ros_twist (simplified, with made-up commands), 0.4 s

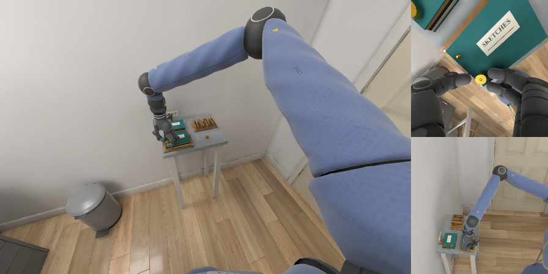R 752 134 41, 0 1 -100, -58 -81 -1, 30, tips 0 -27 158, 15 25 159, -15 25 160. Base. Camera 140 -13 589, 75 -10 -65, -13 -99 0

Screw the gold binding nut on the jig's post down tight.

twist: {linear: {x: 0.016, y: -0.044, z: 0.062}, angular: {x: 0.00, y: 0.00, z: 0.00}}
gripper: {position: 0.025}
thumb: {thumb_x: 0.000, thumb_y: 0.020, thumb_z: -0.009}
index: {index_x: 0.000, index_y: -0.009, index_z: -0.006}
middle: {middle_x: 0.000, middle_y: -0.010, middle_z: -0.004}
cmd_vel: {linear: {x: 0.000, y: 0.000}, angular: {z: 0.000}}
